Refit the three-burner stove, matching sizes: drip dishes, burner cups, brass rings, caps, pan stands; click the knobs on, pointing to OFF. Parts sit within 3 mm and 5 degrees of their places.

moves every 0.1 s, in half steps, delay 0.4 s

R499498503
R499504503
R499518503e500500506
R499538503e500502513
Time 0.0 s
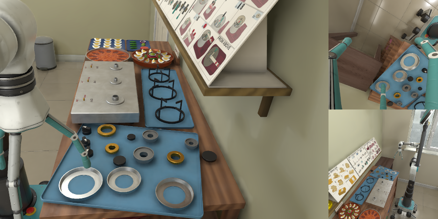C532 R447601339500600500490500599175t500404700i583548700m417548700e360526318

R499556503e501508516
R499560503e501516516
R499556503e501518516
R497548503e500516519
R497532503e497510522
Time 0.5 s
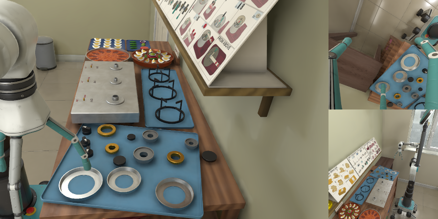C532 R447603339500600500490500599175t500404700i583548700m417548700e360526319

Re497502518
hold
hold
hold
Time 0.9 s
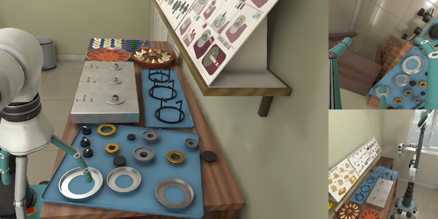C532 R447613339500600500490500599175t500404700i583548700m417548700e360528322

hold
R497498503
R487498511t500506500i495497500m505497500
R474496519t500512500i490494500m510494500
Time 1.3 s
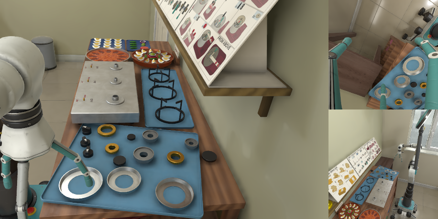C532 R447615339500600500490500599175t500404700i583548700m417548700e359527324

R456496533t500512500i490494500m510494500
R441498546t500511500i491495500m509495500
R441498546t500502501i497499501m503499501
R448498540t500508501i490494502m510494502
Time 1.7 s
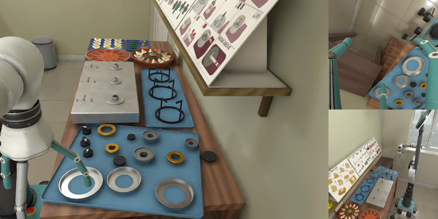C532 R446615340500600500490500599171t500408700i580546700m420546700e359527324

R466498525500500500500t500503499i497498499m503498499
R481498514t500502499i499499499m501499499
Rt500501499i500500499m500500499
Rt500501500i501501500m499501500
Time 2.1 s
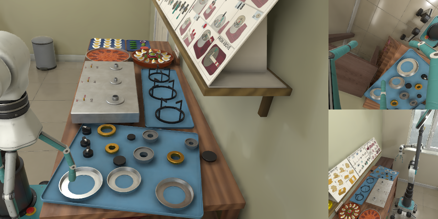C532 R438615346500600500490500599149t500419700i570541700m430541700e353525326

Rt500501500
Rt500499500
hold
hold
R497496503
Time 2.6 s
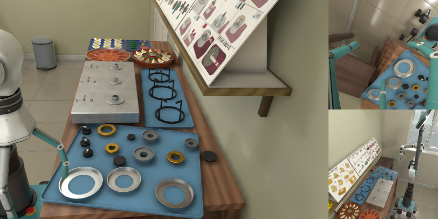C532 R435615348500600500490500599141t500424699i567539700m433539700e350524327

R497494505
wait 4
B499501505
B496505518
R497498503 B491510536
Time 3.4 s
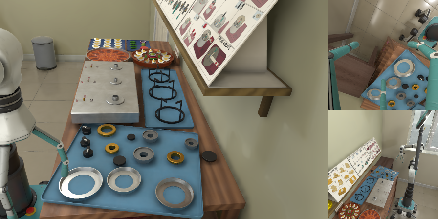C532 R435614348500600500490500599141t500423700i567539700m433539700e350523327

B487515551
B485518560
B485518562
B486515556
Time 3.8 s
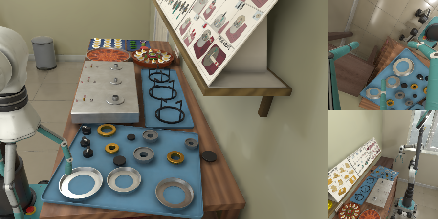C532 R438615351500600500487500599141t500423699i567539700m433539700e352523327

B490511542
B495505523
B498502512
B499504517
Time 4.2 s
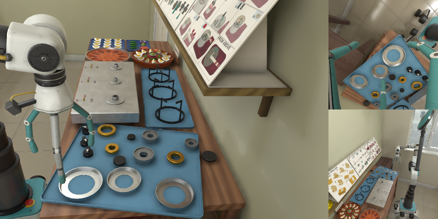C532 R447614377500600500470500595141t500423700i567539700m433539700e366523337

B499510532
B499516549
B498521561
B497523569
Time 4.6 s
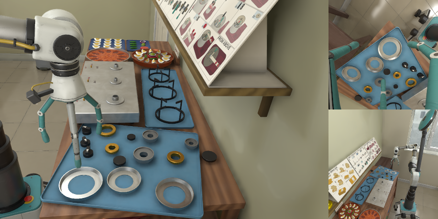C532 R450614385500600500464500593141t500423699i567539700m433539700e373524342

B496523571
B497521569
B497518562
B498514550
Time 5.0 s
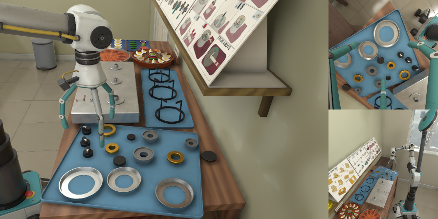C532 R458615409500600500450500587141t500423699i567539700m433539700e387523353

B498510535
B500505518
hold
hold
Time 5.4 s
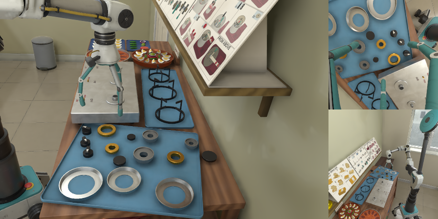C532 R461614443500600500435500576141t500423700i567539700m433539700e403523374

hold
hold
hold
R501496489500492500500t500504500i498499500m502499500
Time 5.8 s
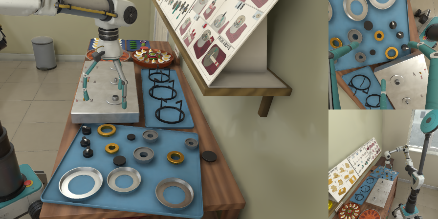C532 R462614450500600500431500573141t500423700i567539700m433539700e408524381

R507496470500482500500t500510500i493496500m507496500
R517498442500466500500t500510500i491495500m509495500
R524500419500452500500t500505500i493495500m507495500
R530504402500442500500t500502500i497498500m503498500
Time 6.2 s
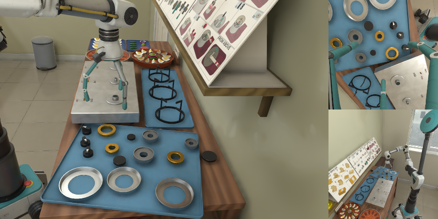C532 R462615450500600500431500573141t500424700i567539700m433539700e408524381

R534510395499436498500t500504500i497498500m503498500
R535522392499434498500t500510500i490495500m510495500
R532532391497432499500t500502500i498499500m502499500
R533548393497432499500t500496500i502501500m498501500
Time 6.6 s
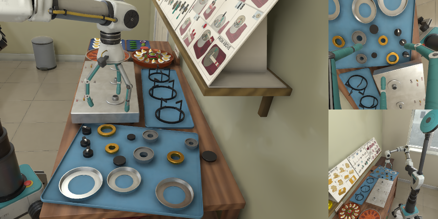C532 R465615441500600500419500559120t500433699i558533700m442533700e405526378

R533562393497432499500t500494500
R533580399498436501500
R529596407498440501500
R523612421500446500500
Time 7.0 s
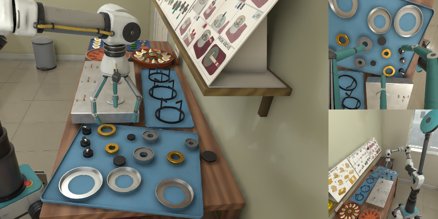C532 R470617427500600501406500533106t500441700i551530700m449530700e400531372

R518620440499454498500
R511608457499466498500
R507586475499476498500e522538495
R503554489
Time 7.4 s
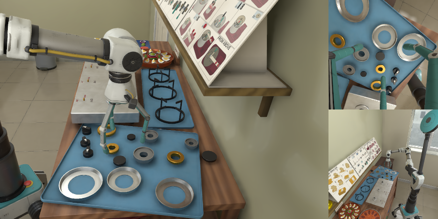C532 R476631410499600500400499495117t500435700i556532700m444532700e399536369

hold
R497510499
hold
hold
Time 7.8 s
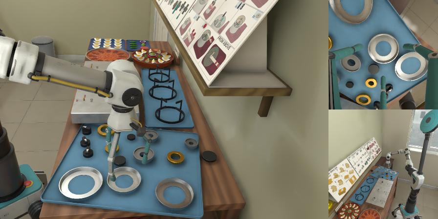C532 R479647403500600501403500477117t500435700i556532700m444532700e401542368

hold
hold
hold
R498496501
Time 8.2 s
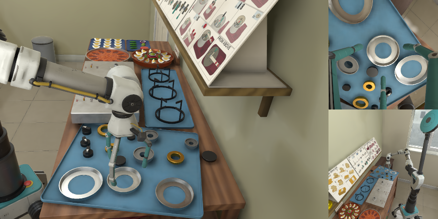C532 R479650402500600500403500475117t500435700i556532700m444532700e402544368

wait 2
R500506500
R500520500499498498500
R502538499
R501550497
R499552498
R499546498
R498534501
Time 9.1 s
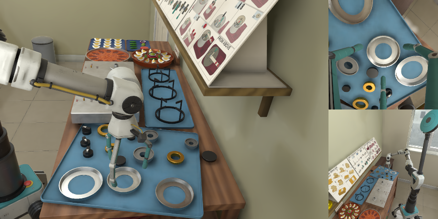C532 R479651402500600500403500475117t500435700i556532700m444532700e402544368

R498522501
hold
R496504501
hold
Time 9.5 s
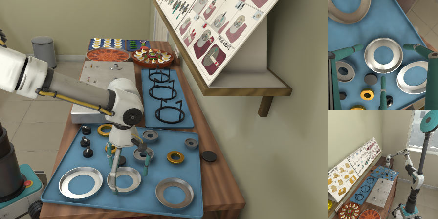C532 R480659402500600500403500475117t500435700i556532700m444532700e405546368

Rt500503500i498499500m502499500
Rt500508500i494496500m506496500
Rt500512500i490495500m510495500
Rt500512500i490495500m510495500
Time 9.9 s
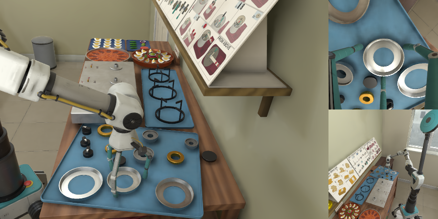C532 R480662402501600500403501475117t500435700i556532700m444532700e406547369

Rt500501500i499500500m501500500
Rt500505500i491493500m508494500
Rt500512499i482488498m517489498
Rt500517499i477486498m522487498
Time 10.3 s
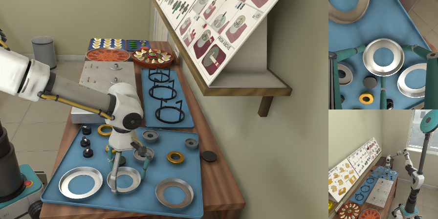C532 R480662402501600500403501475102t500443700i550529700m450529700e406547369

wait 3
R498490501
R498480501
R498460501
R496444501
R496440501e489494497
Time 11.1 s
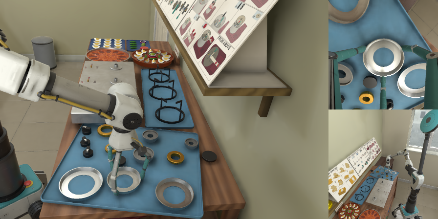C532 R480662402501600500403501475099t500445699i549528700m451528700e406547369

R496446501e491498497
R496464501
hold
hold
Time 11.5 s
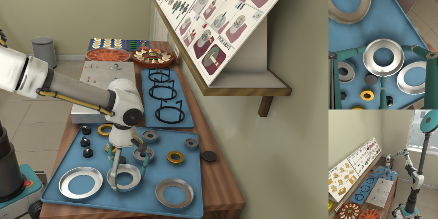C532 R480658402501600500403501475099t500445699i549528700m451528700e405546368

Rm522489498
hold
hold
R496480508
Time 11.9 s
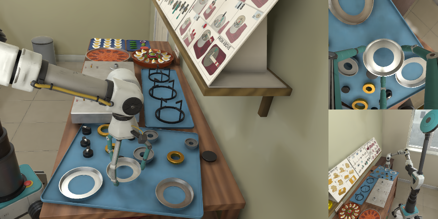C532 R479651402501600500403501475099t500445699i549528700m451528700e402544368

R494462521
R489438550
R482424581
R477426612
R473436632e539508517
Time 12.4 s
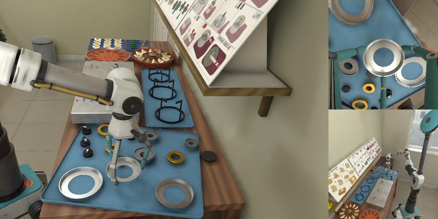C532 R479651402501600500403501475099t500445699i549528700m452528700e402544368

R471454646
R468468651501500502500
R467482653
R468490655
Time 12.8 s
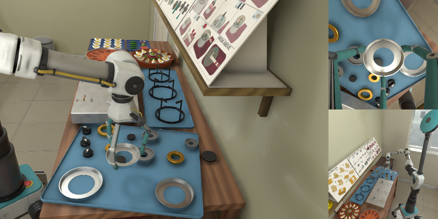C532 R478641412501600500403501475099t500445699i549528700m452528700e402542369

R468494655
R466496656
R466496656
R466498656
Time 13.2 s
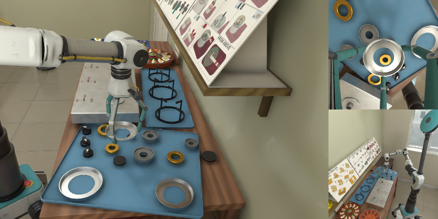C532 R473635434500600500403500475099t500445699i549528700m452528700e411545372

R468498655
R468498655e602662629
R468496657e592638645
R466496658e581594648
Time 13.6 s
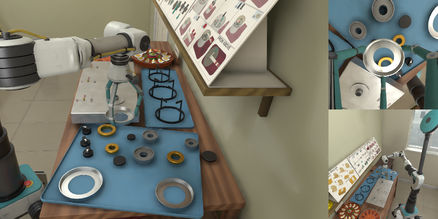C532 R469635458500600500403500474099t500445699i549528700m452528700e427558380

R466496658e571554650
R466496658e562518648
R466496658e555490638
R466500656e546474638
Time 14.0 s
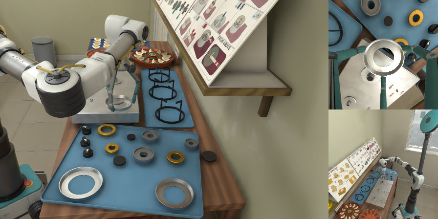C532 R464636481500600500403500475099t500445699i549528700m452528700e443583398

R466502656e539462635
R467506653e529468636
R467508653e520468636
R469510646e511478633
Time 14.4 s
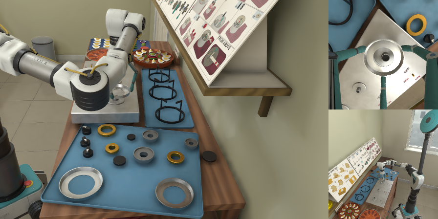C532 R460636505500600500403500475099t500445699i549528700m452528700e454590421

R473510626
R479508597
R483504560
hold
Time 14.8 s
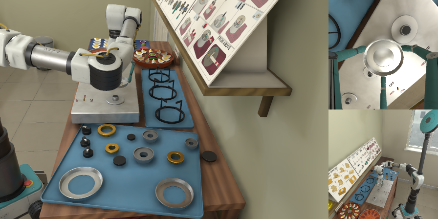C532 R455637529500600499403499474099t500445699i549528700m452528700e459585443

hold
hold
hold
R498498501
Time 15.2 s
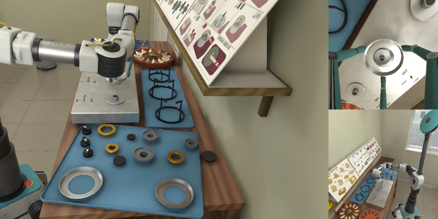C532 R452639546500600499403500475099t500445699i549528700m452528700e459583459

hold
R498500501
R496506501
R496514501
R496524499
R496530499
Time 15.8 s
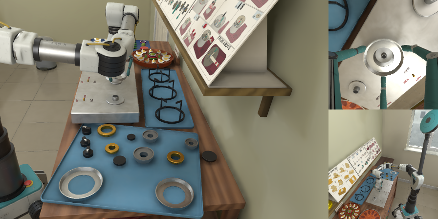C532 R451639547500600500403500475099t500445699i549528700m452528700e459583461

R496530499
R496524501
R498516501
hold
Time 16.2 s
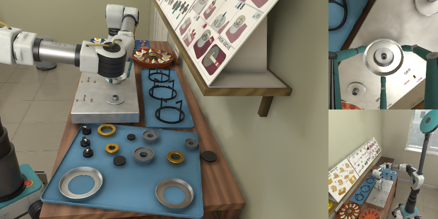C532 R451641547500600500403500475099t500445699i549528700m452528700e459584461

hold
hold
hold
hold
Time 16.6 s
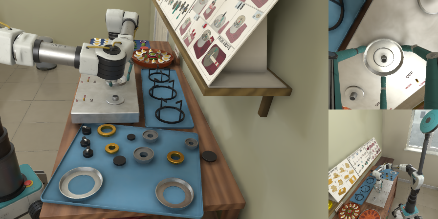C532 R451645547500600500403500475099t500445699i549528700m452528700e459586460

R496500499
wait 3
Rt500512499i483490499m516492499
Rt500504500i494497500m505497500
R497498499t500499500i501500500m499500500
R497496499
R497488499t500499500i501500500m499500500
R497478499t500499500i501500500m499501500
R504462486500498500500t500495500i504502500m496502500
R512450465500494500500t500488500i510506500m491506500
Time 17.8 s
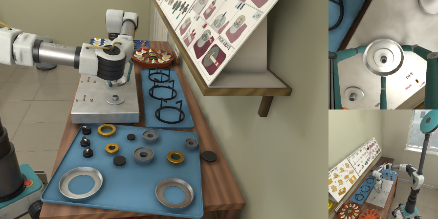C532 R451646547500600500403500475101t500444699i550529700m451529700e459587460

R526452431500488500500t500485500i513508500m486508500
R537462400500482500500t500486500i512507500m487508500
R544476375500476500500i506503500m493504500
R544484362500474500500t500497500
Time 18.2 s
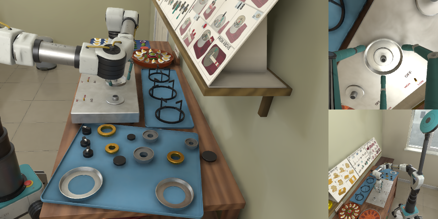C532 R451643546500600500403500474110t500440699i554531700m447531700e459586460

R542490354498474501500
R537492352498474501500
R532494351498472501500
R528496350499472498500
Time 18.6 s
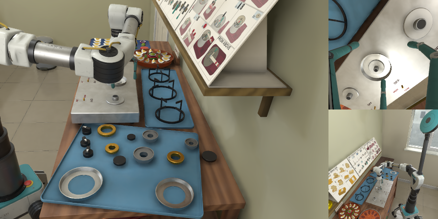C532 R457637532500600500406500465141t500424699i567538700m433539700e460583447

R523496350500472500500
R517496350500474500500
R512496347498474501500
R506496347498474501500
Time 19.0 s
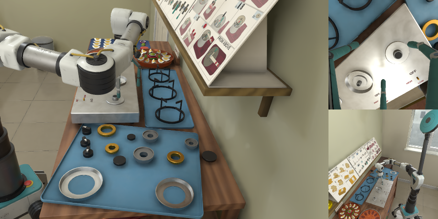C532 R464637509500600500412500452141t500423699i567538700m433539700e456581425

R499496347497474499500
R494496349500474500500
R487496349500472500500
R483496348500472500500e379452390
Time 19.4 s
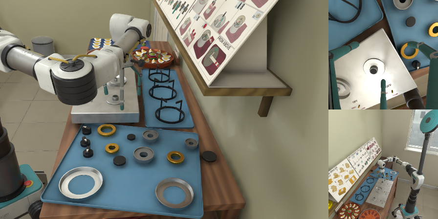C532 R467637486500600500420500440141t500423699i567538700m433539700e447577403

R477496348498472501500
R471496350498474501500
R465498352498474501500
R461500353500474500500
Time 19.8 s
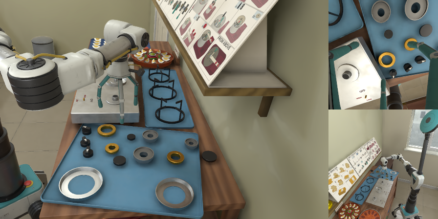C532 R467637463500600500429500429141t500423699i567538700m433539700e432570384

R455502353500474500500e357466439
R449506355500474500500e355476448
R444514358500472500500e356486456
R441522361500474500500e361490467
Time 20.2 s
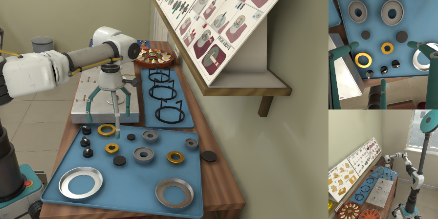C532 R463637440500600500440500420141t500423699i567538700m433539700e413563369

R440538370500474500500e370496474
R443548380500476500500e385502482
R453554406498480501500e414508488
R464550434498486501500
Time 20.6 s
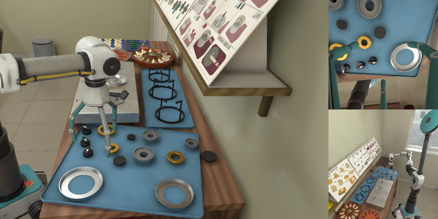C532 R456638417500600500452500412141t500423699i567538700m433539700e391558360

R478536465
R489520485
hold
hold
